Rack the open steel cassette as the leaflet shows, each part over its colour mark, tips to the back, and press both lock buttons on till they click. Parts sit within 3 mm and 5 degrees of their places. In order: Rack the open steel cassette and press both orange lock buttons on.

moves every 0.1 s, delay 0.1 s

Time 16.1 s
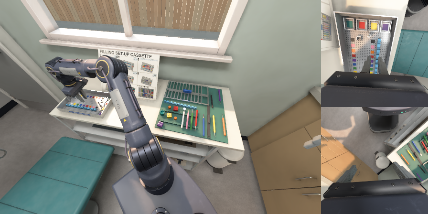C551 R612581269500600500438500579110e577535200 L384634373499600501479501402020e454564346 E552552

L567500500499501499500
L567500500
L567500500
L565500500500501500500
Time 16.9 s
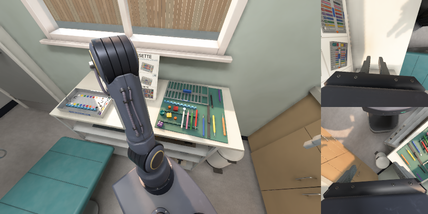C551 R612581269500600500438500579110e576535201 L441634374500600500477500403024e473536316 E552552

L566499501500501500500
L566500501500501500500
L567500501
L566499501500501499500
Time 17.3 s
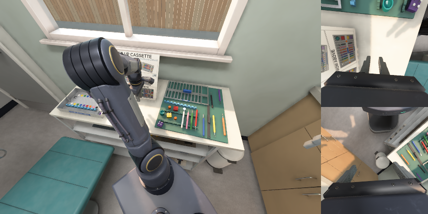C551 R612581269500600500438500579110e576535200 L470634375499600500475500403024e465535308 E552552

L567499500
L565500500
L565500501500501499500
L565500501e538501514
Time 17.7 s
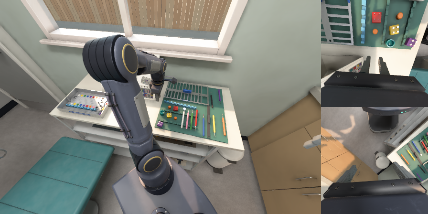C551 R612581269500600500438500579110e576535200 L499634375499600500474500403024e473535313 E552552

L565503501500501500500
L562506501
L552510500500501499500
L540514500
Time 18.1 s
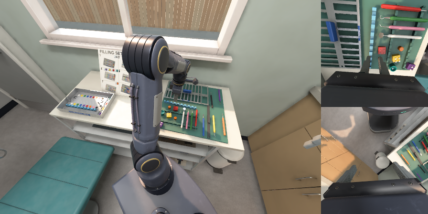C551 R612581269500600500438500579110e576535200 L527637376499600500473499404024e491536318 E552552

L524514500
L510512500
L502507500
hold
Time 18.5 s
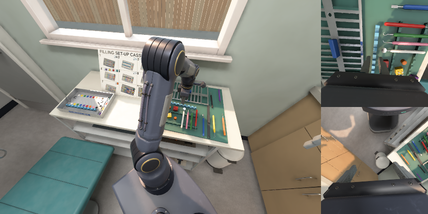C551 R611581269500600500438500579110e576535200 L536643376500600500472500404024e501539322 E552552

hold
hold
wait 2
L498499499
hold
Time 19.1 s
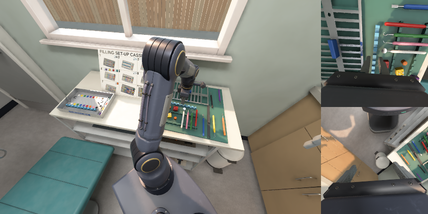C551 R611581269500600500438500579110e576535200 L536643376500600500472500404024e501539322 E552552

hold
hold
L499506499
L499512499
L499517500
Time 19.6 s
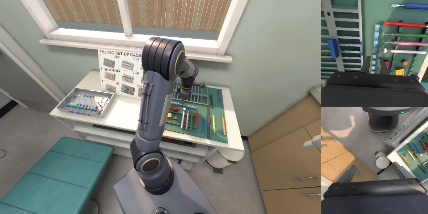C551 R612581269500600500438500579110e576535200 L536644376500600500472500404024e502539322 E552552

L499518500
L499515499
L500509499501501500483
L500504499
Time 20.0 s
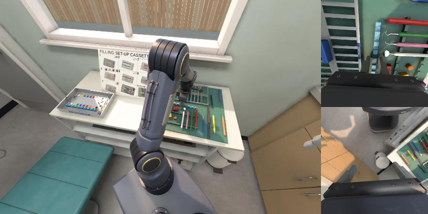C551 R611581269500600500438500579110e576535200 L535651376500600500472500404024e505541325 E552552

hold
hold
hold
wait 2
L499491499
